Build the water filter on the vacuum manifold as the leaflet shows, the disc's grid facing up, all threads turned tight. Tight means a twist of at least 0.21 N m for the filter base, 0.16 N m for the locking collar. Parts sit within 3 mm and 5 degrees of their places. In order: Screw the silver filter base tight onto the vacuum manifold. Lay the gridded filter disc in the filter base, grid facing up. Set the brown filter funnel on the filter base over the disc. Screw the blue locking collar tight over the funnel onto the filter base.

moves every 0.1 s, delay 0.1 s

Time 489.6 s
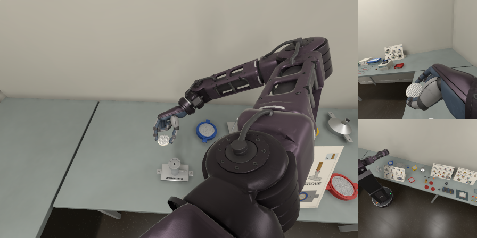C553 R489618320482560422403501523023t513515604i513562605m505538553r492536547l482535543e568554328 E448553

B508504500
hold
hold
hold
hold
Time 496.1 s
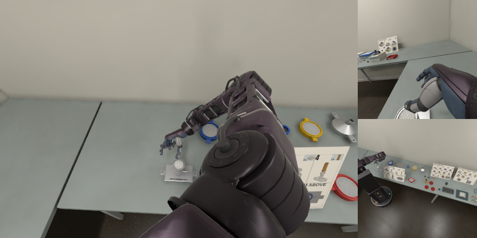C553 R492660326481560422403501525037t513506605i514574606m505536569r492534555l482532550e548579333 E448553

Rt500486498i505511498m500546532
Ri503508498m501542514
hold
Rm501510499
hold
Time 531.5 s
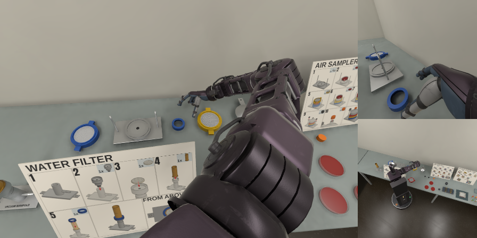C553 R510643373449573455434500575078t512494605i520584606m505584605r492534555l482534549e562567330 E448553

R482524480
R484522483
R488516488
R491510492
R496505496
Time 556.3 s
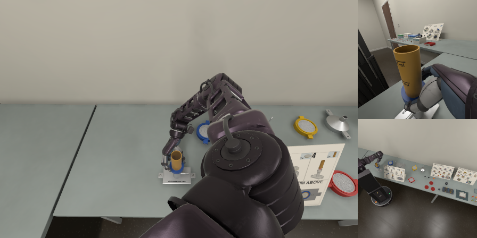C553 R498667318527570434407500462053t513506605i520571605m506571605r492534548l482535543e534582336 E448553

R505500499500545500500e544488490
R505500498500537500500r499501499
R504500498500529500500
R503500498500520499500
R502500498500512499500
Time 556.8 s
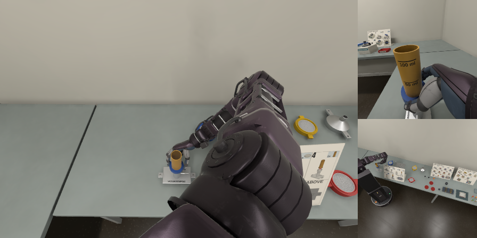C553 R499667318475570434407500536053t513506605i520571605m506572605r491536547l482535542e555577331 E448553

hold
R501500498500501500500
hold
hold
R500499498500498500500t500513499i499493500m499493499
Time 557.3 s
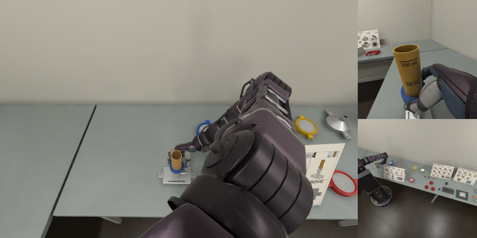C553 R500667318467571437411500546053t513506605i520571605m506572605r491536547l482535542e558577330 E448553

R500499498500497500500t500502500i500499500m500499500
R500500498500497500500t500498500i500502500m500502500
R500500498500496500500t500496500i500504500m500504500
R499500497500492500500t499492500i500507500m500507500r500499501l500499501
R497499497500487500500t499494500i499507500m500507500r500497503l501498502
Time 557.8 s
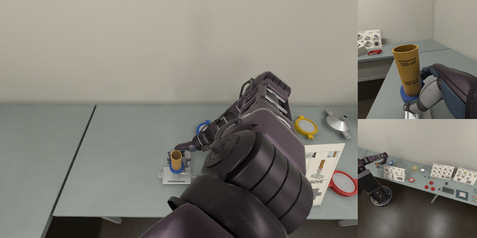C553 R500667318469571436410500543058t514504605i520575605m506574605r491536547l482535542e557577330 E448553

R495499498500480500500i500504500m500504500r500500504l500499503
R494500499500472500500r500499503l501498504
R493500498500462500500r500500505l500499505
R493500498500455499500
R494500497500450499500r500500503
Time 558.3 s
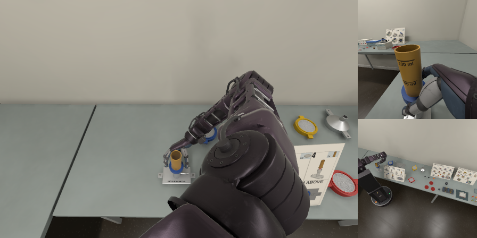C553 R498667318498571429400499502070t513498605i520581605m506580605r491534552l482533547e546579333 E448553

R494500496500448500500r500500502l501500501
R494499495500446500500l501500501e437509501
R495499494500446500500e438505497
R496499493500446500500
R497499492500447500500
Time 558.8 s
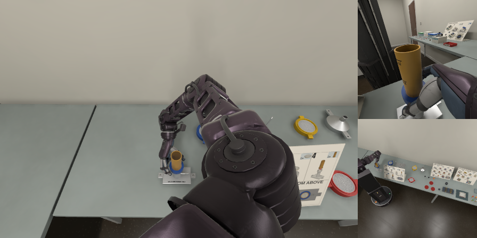C553 R498667317556571457439500421070t513498605i520581605m506580605r491534555l482533550e517584335 E448553

R499499491500446500500
R500499491499446500500
R501500491499449500500
R502500492500453499500
R502499494500460500500e471496489
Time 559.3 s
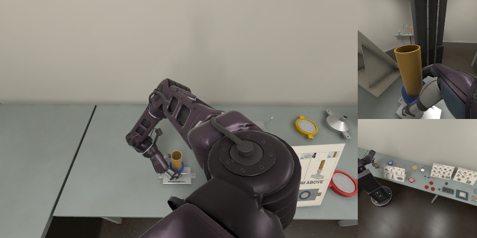C553 R499667316568571520528500404070t513498605i520581605m506580605r491534555l482533550e495583331 E448553

R503499495499468500500
R502499496499478500500
R501500497500486500500
R501500498500493500500
hold
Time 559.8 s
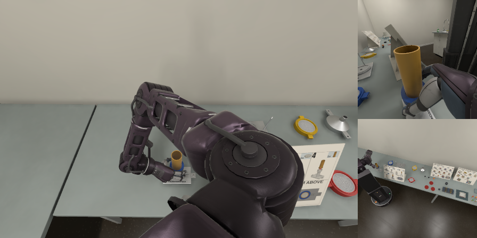C553 R499667316549571551572500431070t513498605i520581605m506580605r491534555l482533550e485581327 E448553

hold
Rt500504500i500495500m499495500
hold
Rt500504500i500495500m500495500
Rt500504500i500495500m500495500
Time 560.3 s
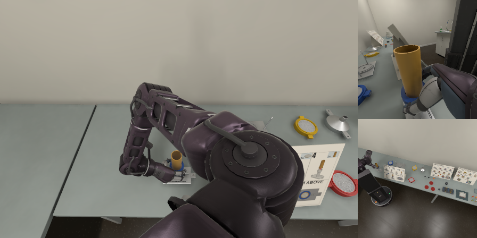C553 R499667316548571552574500433062t513502605i520576605m505576605r491534555l482533550e485581326 E448553

Ri500495500m500495500
Rt500499500i500495500m500495500
Ri500495500m500495500
Rt500501500i499500500m500499500
Rt500510500i499497500m500496499r500500499l500500499
Rt501519499i499493499m500493498r500500497l500500498
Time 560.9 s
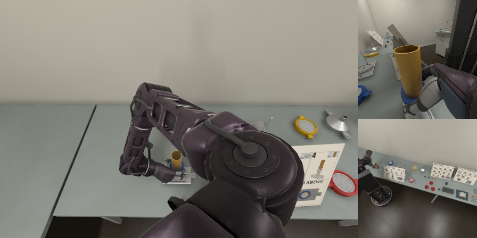C553 R499667316548571552574500433057t513502605i520570605m505571606r491534555l482533550e485581326 E448553

R499500499500501500500t501523498i499489499m500490498
R499499499500506500500t501521498l501500498
R499499499500512500500t501522498i499488499m500488498r500500498l501501498
R498500500501520500500r500500498
R498500501501528500500r500500498l500500498
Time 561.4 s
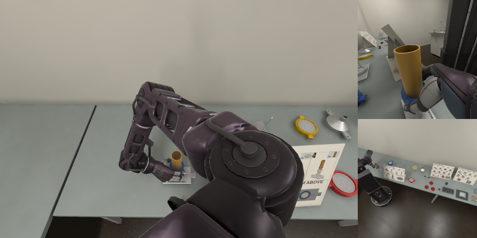C553 R499667316554571546565500424053t513505605i520570605m505570605r492534552l483533547e486581327 E448553

R497500502500538500500
R498500503500545500500r500500498l500500498
R499500504500549500500
R499499505501552500500
R501500505501553500500r500501498l500501499
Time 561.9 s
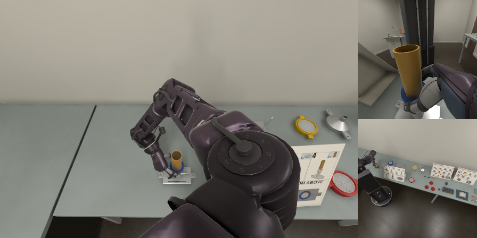C553 R498667316571570496494500400053t513505605i520569605m505570605r492534549l482533544e500584332 E448553

R502500504501553501500
R503500504501553501500
R504500503500554500500
R505500502500553500500
R505500501500553500500e558488496
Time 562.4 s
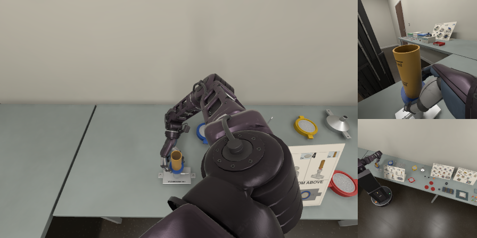C553 R498667317537571440414500448053t512505605i520570605m505570605r492534548l482534544e526583336 E448553

R506500500500551500500e554487492
R506500499500548500500
R505500499501541500500
R504500498501533500500
R503500498500522499500
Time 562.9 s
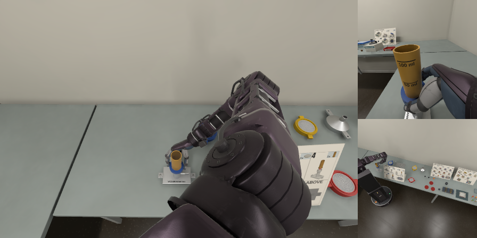C553 R498668318479571433404500529053t513505605i520570605m505570605r492534548l482534544e552578332 E448553

R503500498499514499500
R502500498500507500500
hold
hold
hold
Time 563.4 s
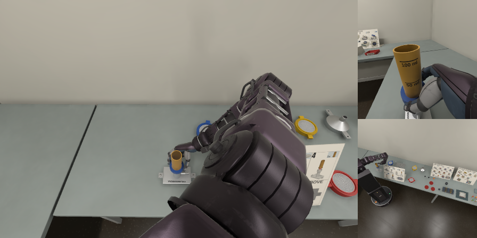C553 R499668318468571438411500546053t513505605i520570605m506570605r492534548l482534544e558577329 E448553

R500500498500498500500t501511500i499494500m500494499r500501500
R500500498500497500500t499500500i500499500m500499500r500500499
R500500498500497500500t500498500i500502500m500502500r500499500
R500500497499496500500t499496500i500504500m500504500r500499500
R499500497499492499500t499493500i500509500m500509500r500500502l500500501
R497499497500487500500t499495500i499509500m500510500r500499503l500500503
